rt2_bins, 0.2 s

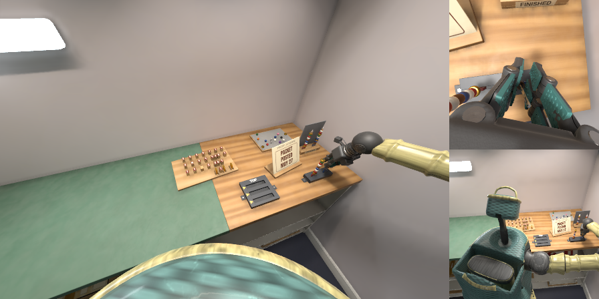R 731 -457 86, 40 4 -92, 8 -100 -1, 13. Base. Camera 133 10 668, 72 10 -68, 14 -99 0

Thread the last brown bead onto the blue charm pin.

0 128 128 125 128 128 128 229 128 128 128
